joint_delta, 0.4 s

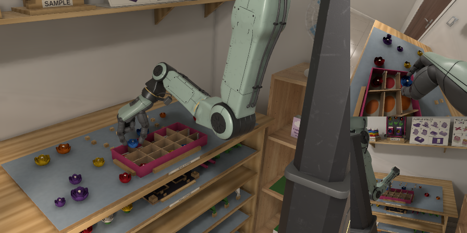R joints 16 4 98 35 -88 -67, 532 -4 945, 1 1 -100, 59 81 1, 22, tips 19 28 148, 20 84 150, 8 53 80, -13 50 72. Torso joints 824. Base. Camera -256 697 1506, 59 -70 -41, -77 -64 0

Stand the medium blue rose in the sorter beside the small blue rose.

R634517481520422393485t500505499i500494499m500500500r500500500 B500500500
